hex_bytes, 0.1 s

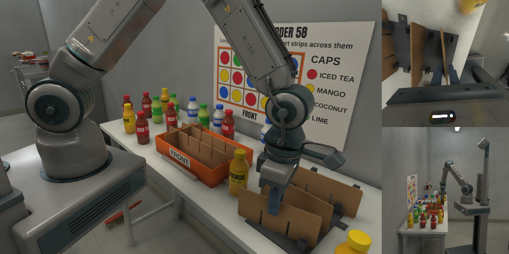R 172 362 408, 0 100 0, -58 0 -81, 16. Base. Camera 434, -1 39 92, 100 2 0

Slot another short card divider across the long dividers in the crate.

803800805800800800FF0800800800
